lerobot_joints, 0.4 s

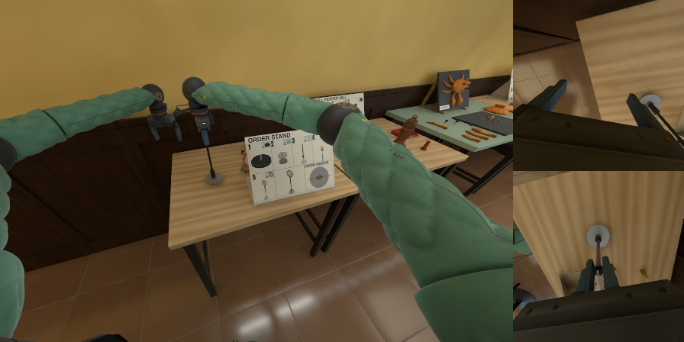R joints 92 -3 -86 72 -91 94 138, 786 301 233, 1 0 -100, 89 46 1, 15. L joints 91 58 -90 79 90 -90 21, 880 539 183, 0 0 -100, 0 -100 0, 110. Torso joints 647. Camera 150 16 616, 76 7 -64, 10 -100 0
{"right_j1.pos": 91.6, "right_j2.pos": -3.0, "right_j3.pos": -86.0, "right_j4.pos": 72.0, "right_j5.pos": -90.5, "right_j6.pos": 93.6, "right_j7.pos": 137.9, "right_grip.pos": 14, "left_j1.pos": 90.7, "left_j2.pos": 57.8, "left_j3.pos": -90.4, "left_j4.pos": 79.2, "left_j5.pos": 89.8, "left_j6.pos": -89.9, "left_j7.pos": 21.4, "left_grip.pos": 100, "t1.pos": 646.8}

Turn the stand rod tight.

{"right_j1.pos": 91.2, "right_j2.pos": -3.0, "right_j3.pos": -85.4, "right_j4.pos": 72.0, "right_j5.pos": -91.0, "right_j6.pos": 94.2, "right_j7.pos": 167.6, "right_grip.pos": 27, "left_j1.pos": 90.8, "left_j2.pos": 57.8, "left_j3.pos": -90.3, "left_j4.pos": 79.2, "left_j5.pos": 89.8, "left_j6.pos": -90.1, "left_j7.pos": 21.4, "left_grip.pos": 100, "t1.pos": 644.7}
